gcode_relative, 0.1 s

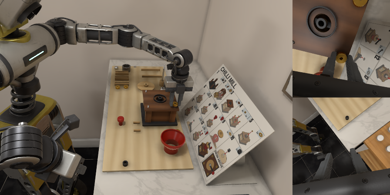R 397 -282 220, 5 50 -86, 100 -9 0, 42. L 592 198 130, 0 0 -100, 92 39 0, 24. Camera 647 -587 706, -19 79 -58, 96 27 6

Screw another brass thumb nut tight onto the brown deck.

T2 G91 G1 X0.1 Y-0.1 Z-0.7 A0.0 B0.0 C0.0 S0.3
